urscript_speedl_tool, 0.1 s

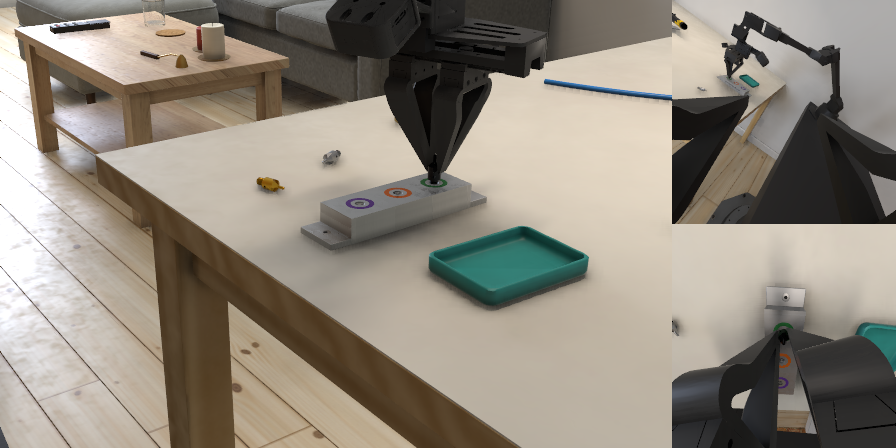R 76 234 657, 1 100 1, 81 0 -58, 8. L -328 49 768, 76 12 -64, -59 -29 -76, 66. Camera 275, 0 40 92, 100 0 0

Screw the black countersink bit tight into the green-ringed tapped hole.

speedl(in_tool([0.000, 0.000, 0.000, 0.00, -0.01, 1.95]), a=5) # right
rq_move(255) # right
speedl(in_tool([0.000, 0.000, 0.000, 0.00, 0.00, 0.00]), a=5) # left
rq_move(0) # left
